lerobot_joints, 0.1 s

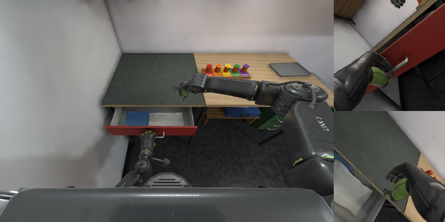R joints 79 32 -97 91 -132 54 -120, 571 -96 895, 0 0 -100, 97 24 0, 29, tips 15 25 124, 21 69 125, 4 69 125, -13 70 122, -28 72 109. L joints -16 14 -37 101 -70 -39 81, 382 87 731, 54 0 -84, -84 1 -54, 0, tips 16 -41 122, 22 -54 124, 4 -54 123, -12 -57 121, -27 -58 109. Torso joints 457. Base. Head 0 54. Camera 94 0 1416, 58 0 -81, 0 -100 0
{"right_j1.pos": 79.0, "right_j2.pos": 32.3, "right_j3.pos": -97.4, "right_j4.pos": 90.7, "right_j5.pos": -132.4, "right_j6.pos": 54.4, "right_j7.pos": -119.6, "right_grip.pos": 31, "right_thumb_x.pos": 15.0, "right_thumb_y.pos": 24.7, "right_thumb_z.pos": 124.3, "right_index_x.pos": 21.5, "right_index_y.pos": 69.2, "right_index_z.pos": 125.0, "right_middle_x.pos": 3.8, "right_middle_y.pos": 69.1, "right_middle_z.pos": 125.3, "right_ring_x.pos": -12.6, "right_ring_y.pos": 69.7, "right_ring_z.pos": 121.7, "right_little_x.pos": -27.9, "right_little_y.pos": 72.1, "right_little_z.pos": 109.0, "left_j1.pos": -16.5, "left_j2.pos": 13.6, "left_j3.pos": -37.0, "left_j4.pos": 100.9, "left_j5.pos": -69.5, "left_j6.pos": -38.5, "left_j7.pos": 80.6, "left_grip.pos": 0, "left_thumb_x.pos": 15.6, "left_thumb_y.pos": -41.2, "left_thumb_z.pos": 122.0, "left_index_x.pos": 21.6, "left_index_y.pos": -53.5, "left_index_z.pos": 124.0, "left_middle_x.pos": 4.0, "left_middle_y.pos": -54.3, "left_middle_z.pos": 123.4, "left_ring_x.pos": -12.1, "left_ring_y.pos": -57.2, "left_ring_z.pos": 121.3, "left_little_x.pos": -27.0, "left_little_y.pos": -58.1, "left_little_z.pos": 108.8, "t1.pos": 457.0, "forward.pos": 0.0, "left.pos": 0.0, "turn_left.pos": 0.0, "pan.pos": 0.0, "tilt.pos": 54.4}

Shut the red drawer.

{"right_j1.pos": 79.0, "right_j2.pos": 32.2, "right_j3.pos": -97.4, "right_j4.pos": 90.6, "right_j5.pos": -132.3, "right_j6.pos": 54.3, "right_j7.pos": -119.6, "right_grip.pos": 31, "right_thumb_x.pos": 14.9, "right_thumb_y.pos": 24.6, "right_thumb_z.pos": 124.3, "right_index_x.pos": 21.4, "right_index_y.pos": 68.4, "right_index_z.pos": 125.0, "right_middle_x.pos": 3.9, "right_middle_y.pos": 68.5, "right_middle_z.pos": 125.3, "right_ring_x.pos": -12.5, "right_ring_y.pos": 69.7, "right_ring_z.pos": 121.7, "right_little_x.pos": -27.9, "right_little_y.pos": 71.7, "right_little_z.pos": 109.0, "left_j1.pos": -16.3, "left_j2.pos": 13.5, "left_j3.pos": -36.9, "left_j4.pos": 101.4, "left_j5.pos": -69.1, "left_j6.pos": -38.6, "left_j7.pos": 80.3, "left_grip.pos": 0, "left_thumb_x.pos": 18.6, "left_thumb_y.pos": -66.5, "left_thumb_z.pos": 109.1, "left_index_x.pos": 20.6, "left_index_y.pos": -42.7, "left_index_z.pos": 119.4, "left_middle_x.pos": 4.3, "left_middle_y.pos": -51.4, "left_middle_z.pos": 121.7, "left_ring_x.pos": -11.8, "left_ring_y.pos": -55.1, "left_ring_z.pos": 120.0, "left_little_x.pos": -27.0, "left_little_y.pos": -56.1, "left_little_z.pos": 108.2, "t1.pos": 457.1, "forward.pos": 6.6, "left.pos": 0.0, "turn_left.pos": 0.0, "pan.pos": 0.0, "tilt.pos": 54.4}
